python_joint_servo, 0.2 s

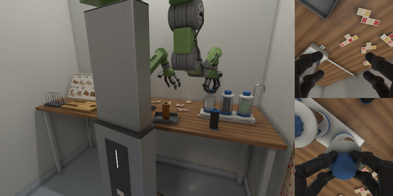R joints 2 6 54 48 127 138 -16, 562 -215 198, 0 0 -100, -78 62 0, 19, tips 19 -17 144, 18 18 145, -18 20 145, -18 -19 145. L joints -20 -8 25 111 54 -133 -51, 474 34 231, 35 -22 -91, 52 85 0, 72, tips 19 44 146, 18 -44 147, -18 -44 147, -18 44 146. Torso joints 846. Base. Camera -565 -456 482, 78 55 -29, 57 -82 -3
right.servo_j([0.033, 0.097, 0.942, 0.846, 2.221, 2.415, -0.280])
right.gripper.move(0.019)
right.move_thumb(0.019, -0.017, 0.144)
right.move_index(0.018, 0.018, 0.145)
right.move_middle(-0.018, 0.020, 0.145)
right.move_ring(-0.018, -0.019, 0.145)
left.servo_j([-0.342, -0.133, 0.441, 1.945, 0.941, -2.316, -0.884])
left.gripper.move(0.072)
left.move_thumb(0.019, 0.044, 0.146)
left.move_index(0.018, -0.044, 0.147)
left.move_middle(-0.018, -0.044, 0.147)
left.move_ring(-0.018, 0.044, 0.146)
torso.move(0.846)
base.move(0.000, 0.000, 0.000)

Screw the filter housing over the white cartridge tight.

right.servo_j([0.032, 0.133, 0.853, 0.928, 2.180, 2.473, 0.186])
right.gripper.move(0.004)
right.move_thumb(0.019, 0.006, 0.132)
right.move_index(0.018, -0.018, 0.124)
right.move_middle(-0.018, -0.019, 0.123)
right.move_ring(-0.018, 0.020, 0.123)
left.servo_j([-0.340, -0.132, 0.440, 1.944, 0.941, -2.314, -0.886])
left.move_thumb(0.019, 0.043, 0.146)
left.move_ring(-0.018, 0.045, 0.147)
